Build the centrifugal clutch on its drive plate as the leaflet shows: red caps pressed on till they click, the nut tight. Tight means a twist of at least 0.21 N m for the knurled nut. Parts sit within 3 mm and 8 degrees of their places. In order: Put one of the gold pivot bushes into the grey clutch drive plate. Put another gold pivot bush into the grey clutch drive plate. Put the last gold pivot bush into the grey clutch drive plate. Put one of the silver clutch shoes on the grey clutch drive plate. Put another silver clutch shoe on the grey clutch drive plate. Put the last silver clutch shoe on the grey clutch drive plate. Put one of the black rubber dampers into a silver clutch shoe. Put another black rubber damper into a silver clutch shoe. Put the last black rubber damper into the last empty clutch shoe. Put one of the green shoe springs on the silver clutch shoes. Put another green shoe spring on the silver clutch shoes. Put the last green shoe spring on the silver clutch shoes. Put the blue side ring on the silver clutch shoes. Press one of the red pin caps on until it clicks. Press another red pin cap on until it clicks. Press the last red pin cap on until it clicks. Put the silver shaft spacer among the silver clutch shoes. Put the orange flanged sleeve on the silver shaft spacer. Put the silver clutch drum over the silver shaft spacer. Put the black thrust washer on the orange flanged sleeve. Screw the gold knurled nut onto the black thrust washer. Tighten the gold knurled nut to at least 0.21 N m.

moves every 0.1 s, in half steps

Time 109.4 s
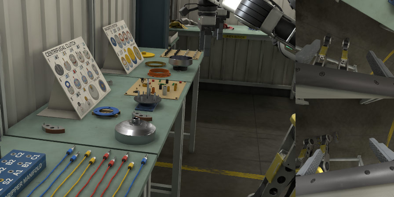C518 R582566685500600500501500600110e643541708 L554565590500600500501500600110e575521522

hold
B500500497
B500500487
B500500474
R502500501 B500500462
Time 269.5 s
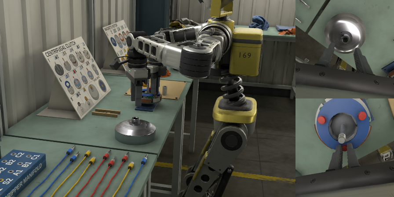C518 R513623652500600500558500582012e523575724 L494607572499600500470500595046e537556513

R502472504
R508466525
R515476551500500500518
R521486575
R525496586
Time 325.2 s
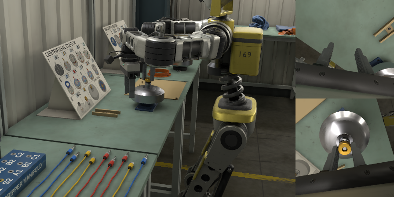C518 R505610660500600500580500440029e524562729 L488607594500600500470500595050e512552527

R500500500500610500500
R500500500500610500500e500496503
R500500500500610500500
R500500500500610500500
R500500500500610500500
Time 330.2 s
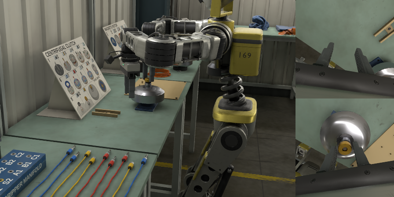C518 R505610660500600500440500580038e524561729 L488607594500600500470500595050e512553527

hold
R500500500500500500462
hold
hold
hold
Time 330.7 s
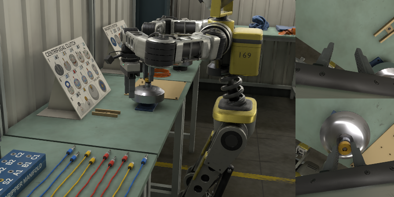C518 R505610660500600500440500580029e524561729 L488607594500600500470500595050e512553527

R500500500500506500500
R500500500500526500500
R500500500500550500500
R500500500500578500500
R500500500500598500500e500498500
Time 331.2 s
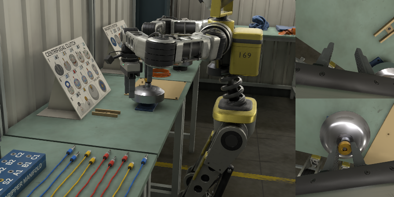C518 R505610660500600500480500598029e524561729 L488607594500600500470500595050e512553527

R500500500500608500500
R500500500500610500500
R500500500500610500500
R500500500500610500500
R500500500500610500500
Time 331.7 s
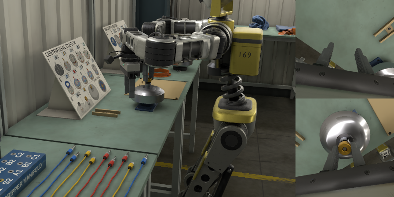C518 R505611660500600500572500569029e524561729 L488607594500600500470500595050e512553527

R500500500500610500500
R500500500500610500500
R500500500500610500500
R500500500500608500500
R500500500500608500500e500496503
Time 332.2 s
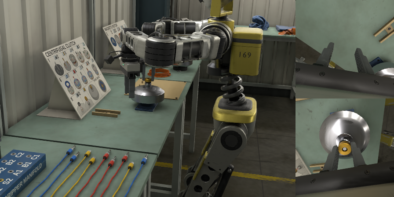C518 R505611660500600500597500477029e524562729 L488607594500600500470500595050e512553527

R500500500500610500500
R500500500500610500500
R500500500500610500500
R500500500500610500500
R500500500500610500500
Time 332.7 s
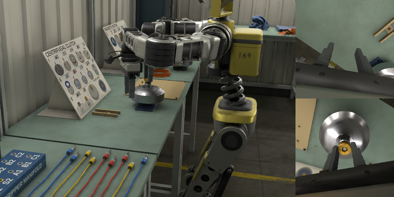C518 R505611660500600500532500405029e524562729 L488607594500600500470500595050e512553527

R500500500500610500500
R500500500500610500500
R500500500500610500500
R500500500500610500500
R500500500500610500500
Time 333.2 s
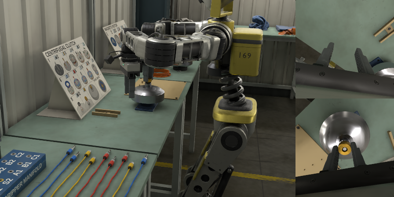C518 R505611660500600500437500423029e524563729 L488607594500600500470500595050e512553527

R500500500500610500500
R500500500500606500500
R500500500500590500500
R500500500500568500500
R500500500500538500500
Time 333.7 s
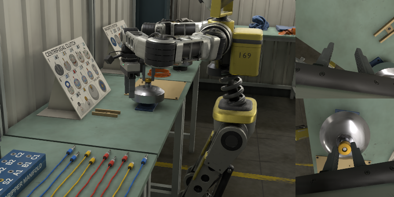C518 R505611660500600500400500491029e524565729 L488607594500600500470500595050e512553527

hold
hold
hold
R500500500500500500510
R500500500500500500509
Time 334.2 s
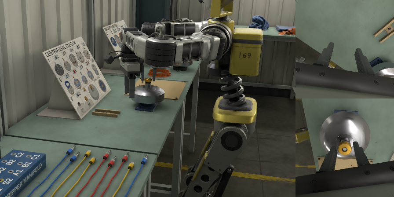C518 R505611660500600500400500493039e524565729 L488607594500600500470500595050e512553527

hold
hold
R501500498500486500500
R500500500500464500500
R500500500500436500500
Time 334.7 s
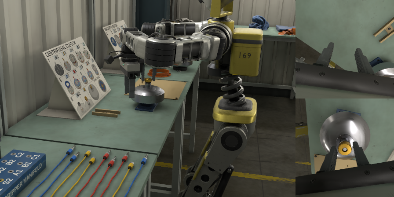C518 R505611660500600500403500475038e524565729 L488607594500600500470500595050e512553527

R500500500500410500500
R500500500500396500500
R500500500500390500500
R500500500500390500500
R500500500500390500500
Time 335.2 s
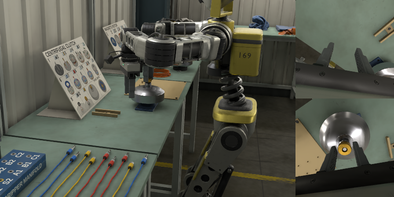C518 R506611660500600500465500406038e524564729 L488607594500600500470500595050e512553527

R500500500500390500500
R500500500500390500500
R500500500500390500500
R500500500500392500500
R500500500500392500500
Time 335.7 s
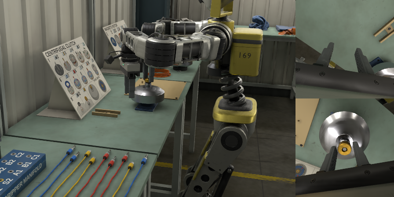C518 R506611660500600501560500420038e524563729 L488607594500600500470500595050e512553527

R500500500500390500500
R500500500500390500500
R500500500500390500500
R500500500498390499500
R500500500498390499500
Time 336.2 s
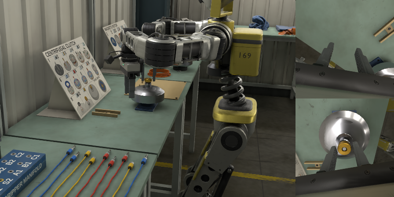C518 R506611659500600500600500509038e524562729 L488607594500600500470500595050e512553527

R499500502500390500500
R500500500500390500500
R500500500500390500500
R500500500500392500500
R500500500500392500500
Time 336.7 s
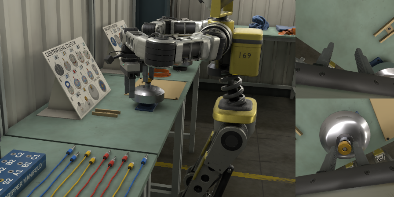C518 R505611660500600500546500589038e524561729 L488607594500600500470500595050e512553527

R500500500500390500500
R500500500500390500500
R500500500500390500500
R500500500500400500500
R500500500500420500500e500492500
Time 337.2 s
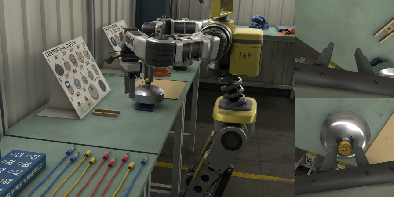C518 R505611660500600500454500589038e524561729 L488607594500600500470500595050e512553527

R500500500500448500500
R500500500500476500500
hold
hold
R500500500500502500462
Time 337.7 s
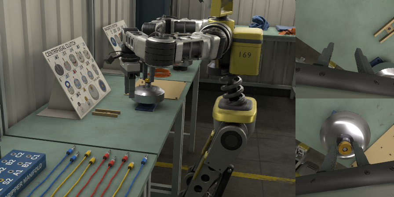C518 R505611660500600500440500580038e524560729 L488607594500600500470500595050e512553527

hold
hold
hold
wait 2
R500500500500524500500
R500500500500554500500
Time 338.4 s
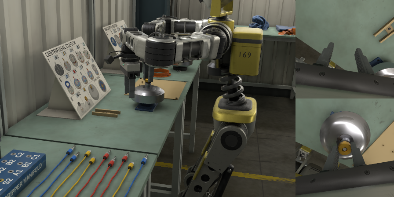C518 R505611660500600500450500587028e524560729 L488607594500600500470500595050e512553527

R500500500500582500500
R500500500500600500500
R500500500500608500500
R500500500500610500500
R500500500500612500500
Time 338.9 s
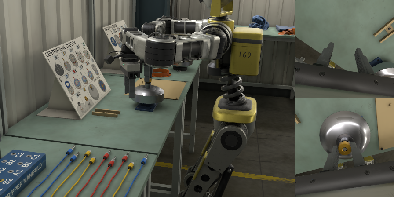C518 R505611660500600500540500592028e524561729 L488607594500600500470500595050e512553527

R500500500500612500500
R500500500500612500500
R500500500500612500500
R500500500500612500500
R500500500500612500500
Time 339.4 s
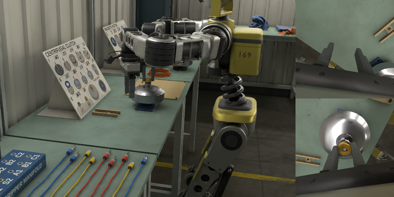C518 R505611660500600500599500513028e524562729 L488607594500600500470500595050e512553527

R500500500500612500500
R500500500500612500500e500496503
R500500500500612500500
R500500500500612500500
R500500500500610500500
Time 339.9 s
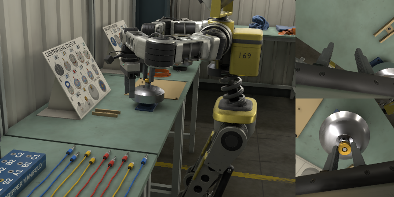C518 R505611660500600500562500422028e524562729 L488607594500600500470500595050e512553527

R500500500500608500500
R500500500500592500500
R500500500500572500500
R500500500500560500500
R500500500500554500500
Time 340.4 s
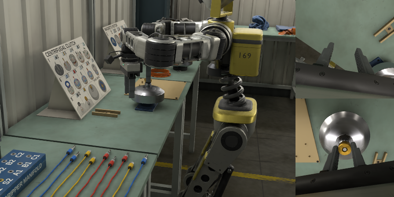C518 R505611660500600500496500400028e524563729 L488607594500600500470500595050e512553527

R500500500500554500500
R500500500500554500500
R500500500500554500500
R500500500500554500500
R500500500500556500500
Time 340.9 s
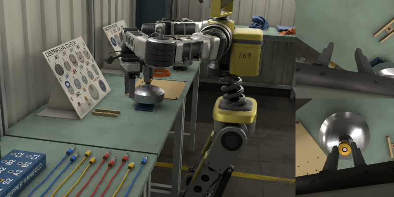C518 R506611660500600500450500413029e524563729 L488607594500600500470500595050e512553527

R500500500500556500500
R500500500500554500500
R500500500500548500500
R500500500500534500500
hold
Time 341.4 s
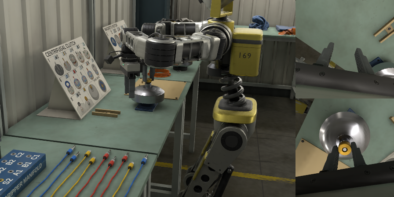C518 R505611660500600500422500438029e524564729 L488607594500600500470500595050e512553527

hold
hold
R500500500500518500500
R500500500500532500500
R500500500500540500500
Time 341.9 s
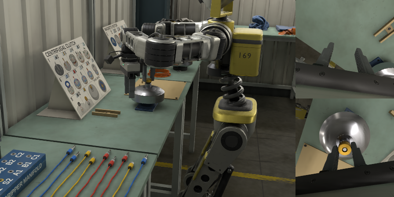C518 R505611660500600500414500450029e524564729 L488607594500600500470500595050e512553527

R500500500501538498500
R500500500501524498500
R500500500500508500500
hold
hold
R500500500500508500500
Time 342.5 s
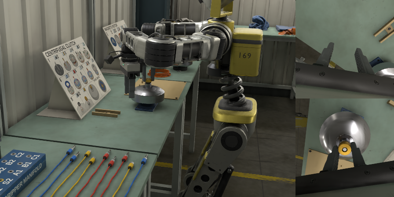C518 R505611660501600500407500463028e524564729 L488607594500600500470500595050e512553527

R500500500500514500500
R500500500500512500500
hold
hold
R500500500500502500510
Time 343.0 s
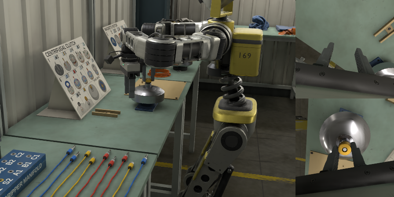C518 R505611660500600500405500468028e524564729 L488607594500600500470500595050e512553527

hold
R500496500
R500482500
R502464504
R511454522e511468522
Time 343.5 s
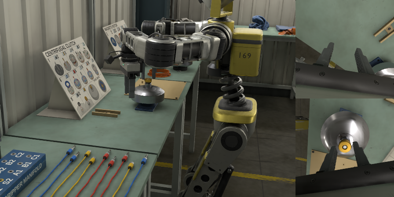C518 R506607660500600500405500469038e524562729 L488607594500600500470500595050e512553527

R522450542500500500522e524452543
R531452562e541454560
R538456573e553464567
R540460580e566458571
R543464583e576464571
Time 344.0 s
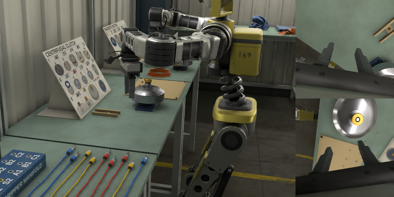C518 R514595676500600500405500469060e535551744 L488607594500600500470500595050e512553527

R543474580
R538482573
R528496557
R518508538
R509510518
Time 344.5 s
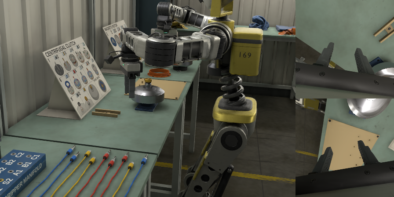C518 R522592693500600500405500469060e553550757 L488607594500600500470500595050e512553527

R503504505
hold
hold
hold
hold
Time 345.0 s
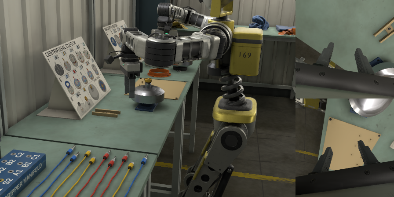C518 R523592694500600500405500469060e554551758 L488607594500600500470500595050e512553527

hold
hold
hold
hold
hold
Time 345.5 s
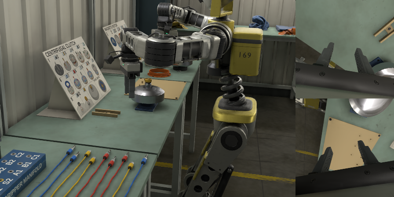C518 R523592694500600500405500469060e554551758 L488607594500600500470500595050e512553527

done
